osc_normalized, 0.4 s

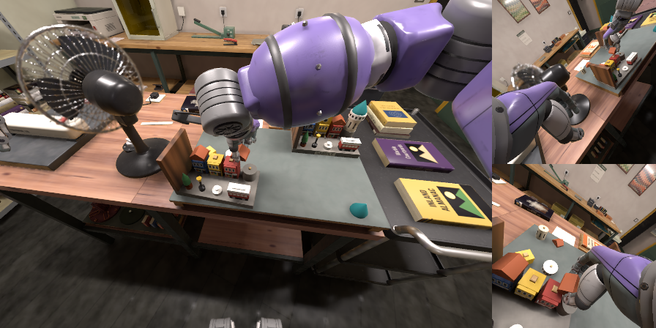R 460 14 157, 2 -1 -100, 95 -30 2, 34, tips 16 21 124, 24 70 126, 7 70 125, -10 43 56. L 330 430 283, 0 0 -100, -87 49 0, 29, tips 15 -24 124, 24 -68 125, 6 -70 125, -10 -40 66. Base. Head 0 49. Camera 140 0 467, 66 0 -75, 0 -100 0

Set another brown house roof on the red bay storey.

[-0.019, 0.124, -0.038, 0.006, 0.002, 0.108, 0.61, 0.000, 0.000, 0.000, 0.000, 0.000, 0.000, 0.000, 0.000, 0.000, 0.000, 0.000, 0.000, 0.000, 0.000, 0.000, 0.000, 0.000, 0.000, 0.39, 0.000, 0.000, 0.000, 0.000, 0.000, 0.000, 0.000, 0.000, 0.000, 0.000, 0.000, 0.000, 0.000, 0.000, 0.000, 0.000, 0.000]
